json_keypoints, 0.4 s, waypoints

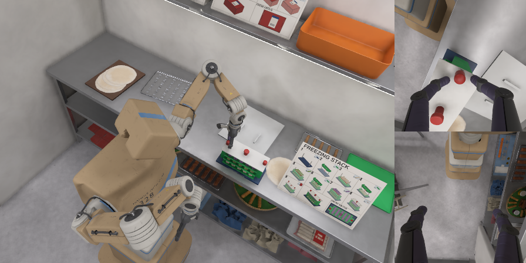R 283 -34 242, 0 0 -100, 0 100 0, 126, tips 0 -74 146, 0 74 147. L 213 512 139, 0 0 -100, -49 87 0, 40, tips 0 28 146, 0 -28 147. Base. Camera 466 -457 1414, -27 57 -78, 85 52 9
{"right": {"points": [283.8, -33.4, 361.6, 283.4, -106.8, 241.8, 283.5, 39.3, 241.4], "thumb": [0.0, -74.4, 146.1], "index": [0.0, 73.7, 146.7]}, "left": {"points": [212.8, 512.5, 259.4, 198.5, 538.4, 139.4, 227.8, 486.5, 139.5], "thumb": [0.0, 28.2, 145.7], "index": [0.0, -28.0, 146.5]}, "base": [0.0, 0.0, 0.000]}

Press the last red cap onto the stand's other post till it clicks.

{"right": {"points": [283.4, -34.0, 361.8, 283.2, -107.4, 242.0, 283.3, 38.7, 241.6]}, "left": {"points": [230.2, 469.0, 320.4, 215.9, 495.1, 200.3, 245.3, 442.9, 200.5], "thumb": [0.0, 28.8, 145.7], "index": [0.0, -29.1, 146.8]}}
